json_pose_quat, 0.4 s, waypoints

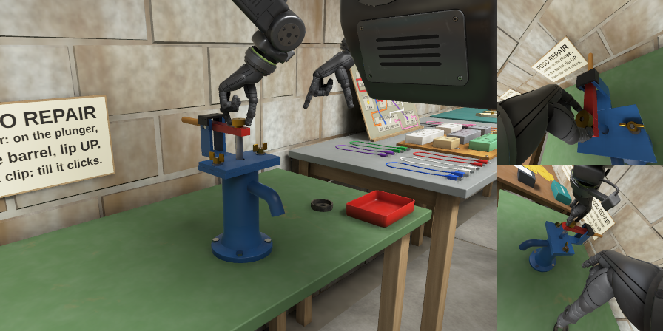R 431 -154 312, 0 0 -100, 65 76 0, 60, tips 12 -10 103, 13 88 104, 5 36 62, -8 34 55, -18 33 50. L 478 54 292, 0 0 -100, -79 -62 0, 16, tips 13 -18 104, 13 -58 105, 6 -36 62, -8 -33 56, -18 -32 50. Base. Camera -193 462 414, 81 -52 -27, -55 -84 -2
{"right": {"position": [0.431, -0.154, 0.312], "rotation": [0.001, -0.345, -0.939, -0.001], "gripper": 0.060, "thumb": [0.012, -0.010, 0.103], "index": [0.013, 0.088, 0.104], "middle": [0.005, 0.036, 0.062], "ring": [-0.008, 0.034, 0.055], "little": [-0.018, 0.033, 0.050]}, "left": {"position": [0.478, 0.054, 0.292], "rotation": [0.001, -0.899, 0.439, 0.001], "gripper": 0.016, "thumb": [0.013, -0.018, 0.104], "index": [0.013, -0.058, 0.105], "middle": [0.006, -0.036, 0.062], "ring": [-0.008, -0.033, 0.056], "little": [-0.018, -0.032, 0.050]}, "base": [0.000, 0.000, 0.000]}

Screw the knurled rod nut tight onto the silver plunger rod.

{"right": {"position": [0.431, -0.155, 0.312], "rotation": [0.001, -0.345, -0.939, -0.002], "thumb": [0.012, -0.011, 0.104], "index": [0.013, 0.089, 0.104], "middle": [0.006, 0.037, 0.063], "little": [-0.018, 0.033, 0.049]}, "left": {"position": [0.479, 0.053, 0.292], "rotation": [0.002, -0.750, 0.662, 0.002], "gripper": 0.000, "thumb": [0.013, -0.030, 0.102], "index": [0.014, -0.047, 0.103], "middle": [0.006, -0.036, 0.057], "ring": [-0.008, -0.033, 0.051], "little": [-0.017, -0.033, 0.046]}}
